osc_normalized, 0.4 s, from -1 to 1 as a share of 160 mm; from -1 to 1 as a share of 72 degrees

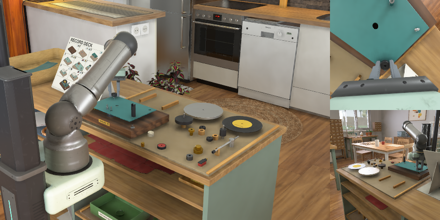R 574 350 91, 0 0 -100, -72 70 0, 26. Base. Camera -681 -1052 784, 70 60 -38, 66 -75 1

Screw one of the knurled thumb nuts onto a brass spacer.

[0.002, 0.001, -0.017, 0.000, 0.001, -0.083, 0.69, 0.000, 0.000, 0.000]
